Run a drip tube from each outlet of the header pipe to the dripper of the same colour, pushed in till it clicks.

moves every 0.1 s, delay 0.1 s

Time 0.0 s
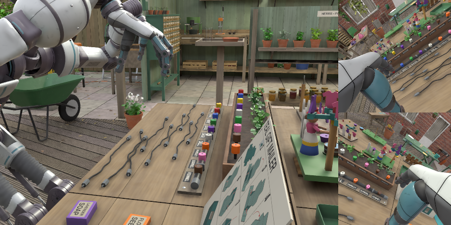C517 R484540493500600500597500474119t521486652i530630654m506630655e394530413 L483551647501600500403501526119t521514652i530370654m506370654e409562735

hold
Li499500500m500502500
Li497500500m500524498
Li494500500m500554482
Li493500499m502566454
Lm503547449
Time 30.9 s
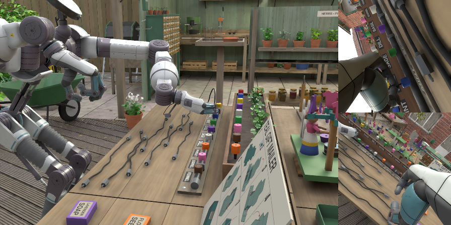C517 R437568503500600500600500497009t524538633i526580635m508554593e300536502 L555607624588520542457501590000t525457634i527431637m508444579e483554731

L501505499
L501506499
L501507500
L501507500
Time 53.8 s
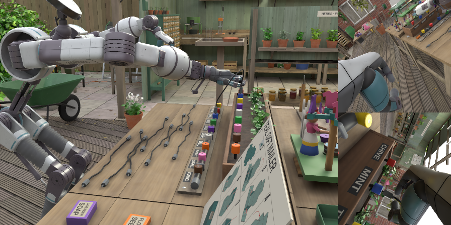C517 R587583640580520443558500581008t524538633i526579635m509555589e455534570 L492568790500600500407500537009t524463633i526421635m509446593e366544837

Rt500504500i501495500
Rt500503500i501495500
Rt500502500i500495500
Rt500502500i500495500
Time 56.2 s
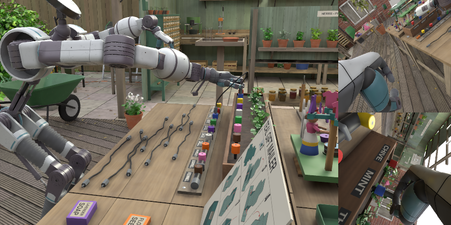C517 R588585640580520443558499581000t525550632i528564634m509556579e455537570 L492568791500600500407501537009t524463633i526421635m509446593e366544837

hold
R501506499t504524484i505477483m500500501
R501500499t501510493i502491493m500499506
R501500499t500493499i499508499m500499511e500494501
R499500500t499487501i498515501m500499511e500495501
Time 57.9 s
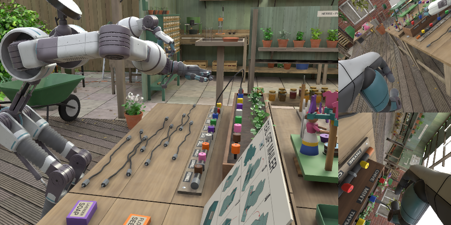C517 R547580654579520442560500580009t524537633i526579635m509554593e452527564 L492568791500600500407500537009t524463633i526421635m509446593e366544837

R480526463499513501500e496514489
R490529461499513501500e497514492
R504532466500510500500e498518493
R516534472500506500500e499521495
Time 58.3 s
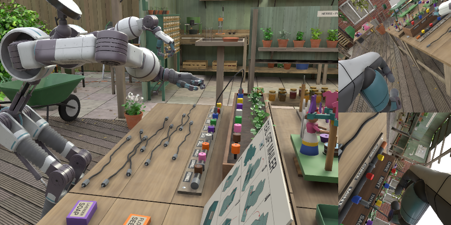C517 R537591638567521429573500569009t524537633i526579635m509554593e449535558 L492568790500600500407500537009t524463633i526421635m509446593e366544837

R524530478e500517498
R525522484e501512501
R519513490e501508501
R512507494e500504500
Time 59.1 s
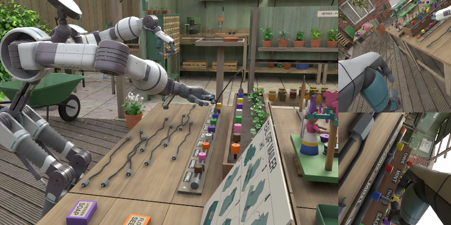C517 R549603628564520426575500566009t524537633i526579635m509554593e450541557 L492568790500600500407500537009t524463633i526421635m509446593e366544837

R504500496i500498500
R507500492t500499500i500499500
R509500489t501505497i501494497m500500498
R510500489t501500500i500499500m499500500
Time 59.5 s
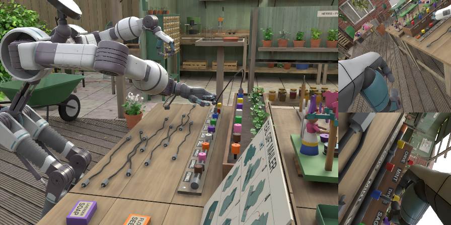C517 R551603626564520426575500566009t524537633i526578635m509554593e449541557 L492568791500600500407500537009t524463633i526421635m509446593e366544837

R509500490t500503499i500497499
R508500492t501509497i501492497m500500498e499497498
R505499494t500500501i500502501m500500501
R503499497i499504502
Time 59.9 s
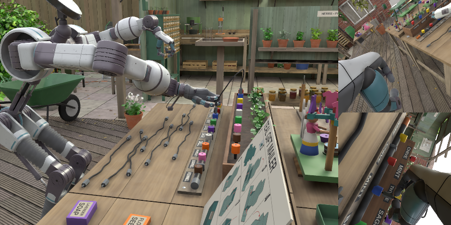C517 R555603622564520426575500566000t525544631i527572633m508554591e449541555 L492568791500600500407500537009t524463633i526421635m509446593e366545837

hold
hold
Rt500502500i500499500
Rt500506500i501495500
hold
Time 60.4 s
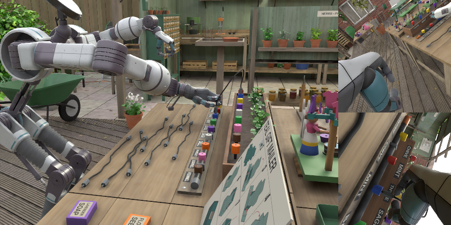C517 R556603622565520426575500566003t524542633i527575635m508554593e448541555 L492568791500600500407500537009t524463633i526421636m509446593e366545837

Ri501495500
Rt500503500i500495500
Ri500495500
Rt500503500i501495500
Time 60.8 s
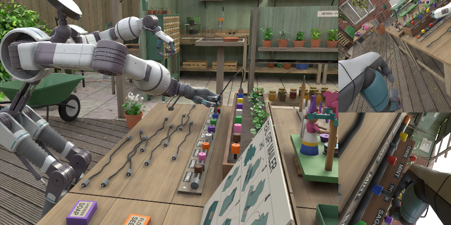C517 R556603622565520426575500566000t524546633i527569636m508554593e448541555 L492568791500600500407500537009t524463633i526421635m509446593e366545837

Rt500504500i501495500
Ri501495499
Rt500505499i500499499
Rt500506496i501493496m500500499
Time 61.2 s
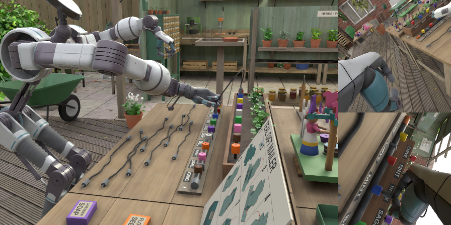C517 R556603622565520426575500566000t525548634i528568637m508554593e448541555 L492568791500600500407500537009t524463633i526421635m509446593e366545837

Rt502517490i503483489m500500497
Rt504526482i506474481m500499496
Rt504528480i506473479m500500496
R501501500t504527481i506474481m501500496
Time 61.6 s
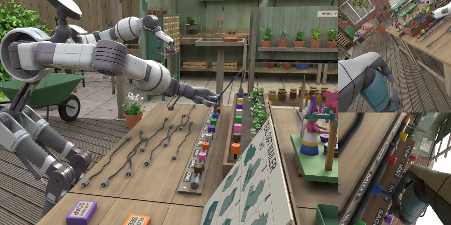C517 R556603622564520426575500566000t525550633i528565635m508554590e448541555 L492568790500600500407500537009t524463633i526421635m509446593e366545837

R501504500m501500496
R501506499m500500496
R500509499m500500496
R501513499m500500496
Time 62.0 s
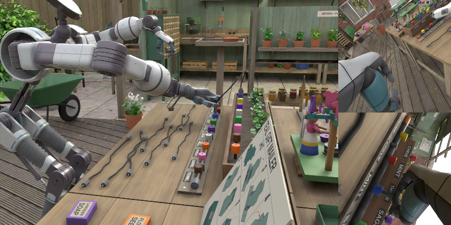C517 R556603622565520426575500566000t525550633i528565635m509554585e448541555 L492568791500600500407500537009t524463633i526421635m509446593e366545837

R501515499500500500500m500500496
R501517498
R500518498m500501498
R500518498m500502498
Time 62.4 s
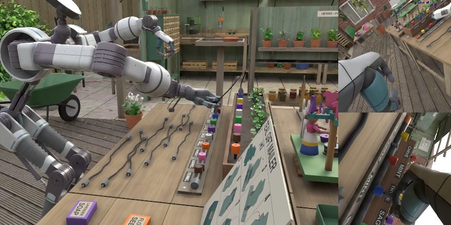C517 R556604622565520426575499566000t525550633i528565635m509554580e449543555 L492568791501600500407501537009t524463633i526421635m509446593e366545837

R500518498
hold
hold
R501507499t503524483i505477483m500500501e501498502 L504502491
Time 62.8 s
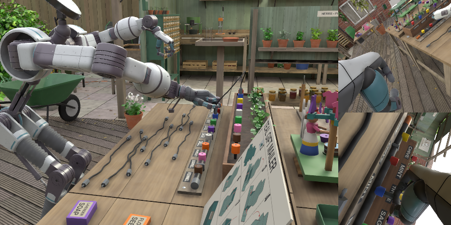C517 R556605622565520427575499566000t525550633i528565635m509556579e448544555 L492568791501600500407501537009t524463633i526421635m509446593e366545837

R500500500t501510492i502491492m500499506e501494502 L505502481
R501500500t499493500i499508499m500501509 L506503464499500501500
R499501500t499487502i498515501m500499511 L506503451
R494500506t499486502i498515502 L506503442499499501500
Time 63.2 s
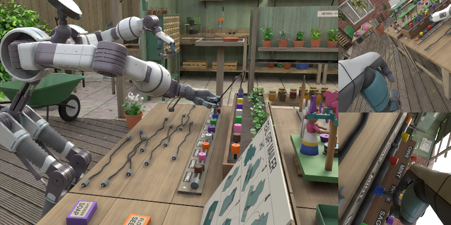C517 R556604622565521427575500566000t524547632i527569634m509556586e449542555 L494569780500600499407500537009t524463633i526421635m509446593e370544837

R488497513t500489501m500499505 L506504439
R476492522t500497500i500502500e504495507 L507504438498499500500
R463486527500501500500i500499500e503491506 L507504438497499500500
R455476522503503503500t500502500e499487499 L506504439497500501500
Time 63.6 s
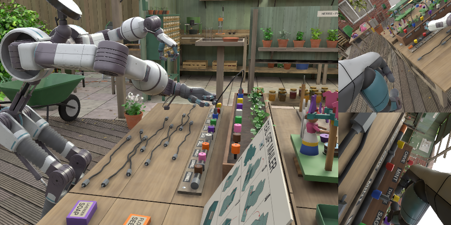C517 R546601630565520426575500566011t524536634i526580635m509555593e449540557 L498570750499600497406500535009t524463633i526421635m509446593e390541835

R454466510507505505500e493481490 L505505438497500501500
R461457494510507507500e487477482 L506506438497499501500
R470451482511509508500e481473474 L507506438e550495481
R473457469513510510500e474478466 L507507438498499500500e550494477
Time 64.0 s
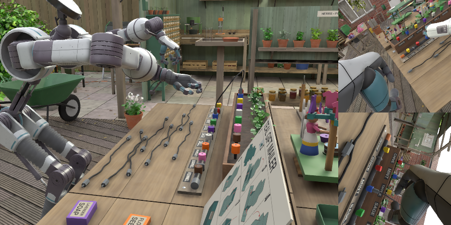C517 R530588630557533425579499561010t524537633i526580635m509555593e446534552 L501572727497600493406500535009t524463633i526421635m509446593e405541830

R472466459515510510500e467485460 L507507438497499500500e550495474
R471476453516511509500e463492456 L506508438497499501500e549498471
R470482451517512509500e460496457 L506508438497499501500e549497467
R470486451518512509500e457499459 L506509439497499500500
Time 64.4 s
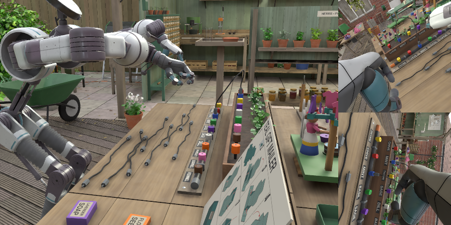C517 R516575610538559429588499547010t524537633i526580635m509555593e429527531 L505576697496599489406500533009t524463633i526421635m509446593e433538816

R470488452518511509500e454502460 L506511439497499500500
R470489451519511508500e449505460 L506512439497499501500
R470490450520512507500e446507462 L507512439
R470492449520512506500e442508464 L507514440498499500500
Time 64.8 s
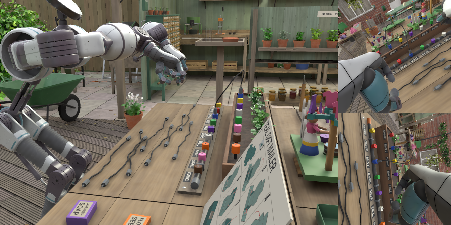C517 R505572593522578441594500534010t524537633i526580635m509555593e414528518 L508580674495599486405499532009t524463633i526421635m509446593e448538803

R469493450520512505500e440509468 L506516440497499500500
R469493450519511504500e436507471 L506517440497499500500
R468494449519511504500 L506520441498499500500
R467496448519511503500 L506523443498499500500
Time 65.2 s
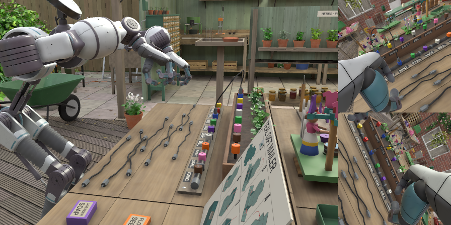C517 R490569570506594466599500516010t524537633i526580635m509555593e382532500 L512588645494598482405499531009t524463633i526421635m509446593e468541777

R467497448518510502500 L506527444498500500500
R466497448516509501500 L506531447498500500500e519519454
R466497449515508501500 L505535452498499500500e515520457
R470497454512507500500 L504536462498499499500e510521466
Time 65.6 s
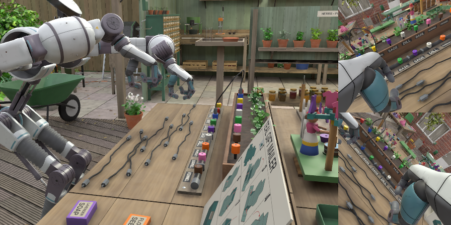C517 R476569548500599490600500503010t524537633i526580635m509555593e353538494 L515601622493598480405499530009t524463633i526421635m509446593e478549756

R475497462509505500500 L503535473e506519475
R482499475506503500500 L503527484
R489499485503502500500 L502517492
R496500493 L501508497
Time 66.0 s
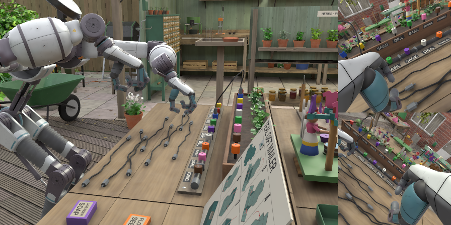C517 R468568536501600500600499497010t524537633i526580635m509555593e338540494 L516612613493598479405500530009t524463633i526421635m509446593e480555748

hold
R500500500
hold
L500500500
L499504495500499500500
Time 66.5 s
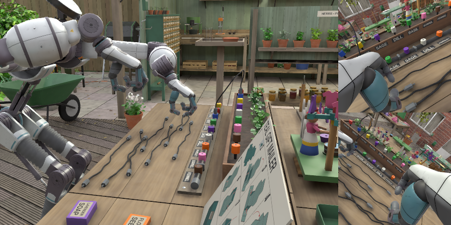C517 R467568536500600500600500497010t524537633i526580635m509555593e337540494 L516613613494598479405500530009t524463633i526421635m509446593e480556748

L498510489500497500500
L497517483500495500500
L496522481500494500500e503511476
L496523484500495500500
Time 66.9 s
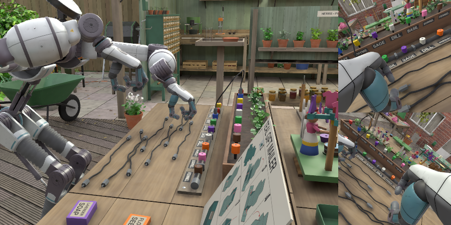C517 R467568536500600499600500497010t524537633i526580635m509555593e337540494 L515619607495598479403500524009t524463633i526421635m509446593e481560740

L498520489500496500500
L499515496
L499510499
L500505500
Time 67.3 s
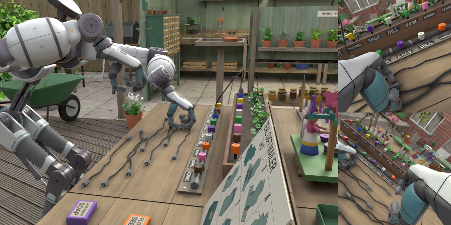C517 R467568536500600499600500497010t524537633i526580635m509555593e337540494 L515625604495598478402499520009t524462633i526421635m509446593e481564737

L500505500
Lt500499500i501504500
Lt500497500i501505500
Li501505500
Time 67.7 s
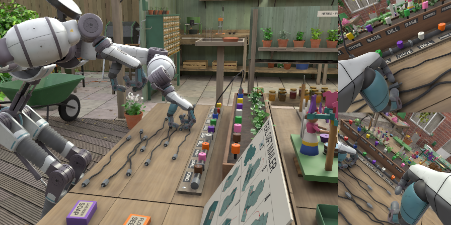C517 R467568536500600499600500497010t524537633i526580635m509555593e337540494 L515625604494598479402499520006t525462633i527424636m509446593e481564736

Lt499496500i500505500
Li500505500
Lt499496500i500505500
Lt499496500i501505500
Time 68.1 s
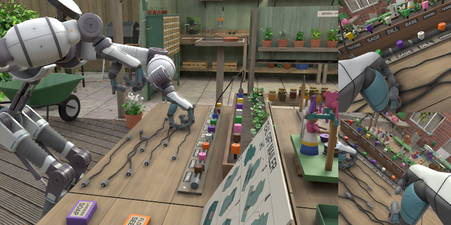C517 R467568536500600499600500497010t524537633i526580635m509555593e337540494 L515625604494598479402499520001t525458633i527429636m509446593e481564736

Lt500496498i501505497m500500499
L500504501t501485491i503515490m500500497
Lt503475484i505523483m500501496
L500501501t504470482i506527480m500500496
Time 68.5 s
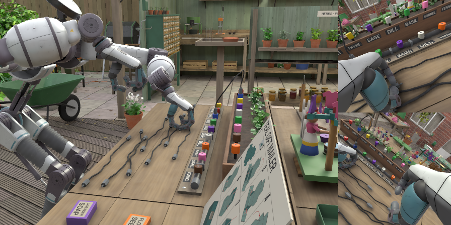C517 R467568536500600499600500497010t524537633i526580635m509555593e337540494 L515626604495598479402499520000t525458633i529431635m509446591e481564736

L500498501m500500496
L500492501t504471482m500500496
L500487500t504472483i506527481m500500496e502490501
L500484500t503475486i505524484m500500496
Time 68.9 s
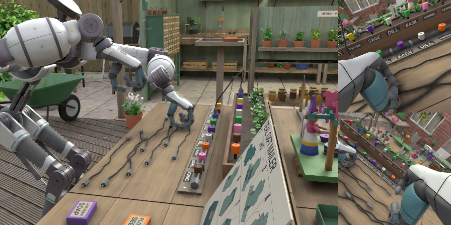C517 R467568536500600499600500497010t524537633i526580635m509555593e337540494 L515624604495598478402500520000t524457633i527430636m509446586e481564737

L500484500t503479488i505521486m500500496
L501486500t502483491i503518489m500500496
L500490500t502486492i503515491m500500496
L500495500m500499497
